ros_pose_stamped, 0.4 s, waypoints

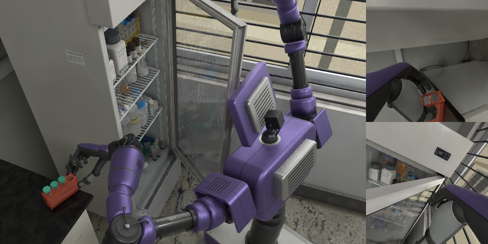R 614 -172 640, 8 20 -98, 98 16 11, 168, tips 26 -19 216, 37 182 218, 7 183 219, -22 184 213, -49 181 180. L 723 698 57, 8 84 -54, -100 9 0, 59, tips 27 -42 217, 41 -127 219, 11 -127 218, -17 -71 114, -37 -69 102. Camera -324 1060 1393, 49 -52 -70, -73 -68 0
right_pose: {position: {x: 0.6137, y: -0.1717, z: 0.6396}, orientation: {x: -0.640, y: -0.760, z: -0.104, w: 0.034}}
right_gripper: {position: 0.1680}
right_thumb: {thumb_x: 0.0263, thumb_y: -0.0186, thumb_z: 0.2162}
right_index: {index_x: 0.0368, index_y: 0.1824, index_z: 0.2183}
right_middle: {middle_x: 0.0070, middle_y: 0.1831, middle_z: 0.2193}
right_ring: {ring_x: -0.0219, ring_y: 0.1839, ring_z: 0.2128}
right_little: {little_x: -0.0491, little_y: 0.1808, little_z: 0.1800}
left_pose: {position: {x: 0.7228, y: 0.6983, z: 0.0572}, orientation: {x: -0.591, y: 0.649, z: 0.322, w: 0.355}}
left_gripper: {position: 0.0589}
left_thumb: {thumb_x: 0.0267, thumb_y: -0.0419, thumb_z: 0.2168}
left_index: {index_x: 0.0411, index_y: -0.1272, index_z: 0.2188}
left_middle: {middle_x: 0.0109, middle_y: -0.1268, middle_z: 0.2183}
left_ring: {ring_x: -0.0172, ring_y: -0.0706, ring_z: 0.1135}
left_little: {little_x: -0.0372, little_y: -0.0689, little_z: 0.1023}

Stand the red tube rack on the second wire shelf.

right_pose: {position: {x: 0.6135, y: -0.1718, z: 0.6397}, orientation: {x: -0.640, y: -0.760, z: -0.104, w: 0.034}}
right_thumb: {thumb_x: 0.0261, thumb_y: -0.0185, thumb_z: 0.2162}
right_index: {index_x: 0.0369, index_y: 0.1823, index_z: 0.2183}
right_middle: {middle_x: 0.0069, middle_y: 0.1831, middle_z: 0.2193}
right_ring: {ring_x: -0.0219, ring_y: 0.1838, ring_z: 0.2128}
right_little: {little_x: -0.0491, little_y: 0.1807, little_z: 0.1801}
left_pose: {position: {x: 0.7229, y: 0.7015, z: 0.0528}, orientation: {x: -0.591, y: 0.649, z: 0.322, w: 0.354}}
left_gripper: {position: 0.0658}
left_thumb: {thumb_x: 0.0267, thumb_y: -0.0359, thumb_z: 0.2178}
left_index: {index_x: 0.0414, index_y: -0.1285, index_z: 0.2190}
left_middle: {middle_x: 0.0109, middle_y: -0.1270, middle_z: 0.2189}
left_ring: {ring_x: -0.0172, ring_y: -0.0706, ring_z: 0.1155}
left_little: {little_x: -0.0371, little_y: -0.0685, little_z: 0.1047}
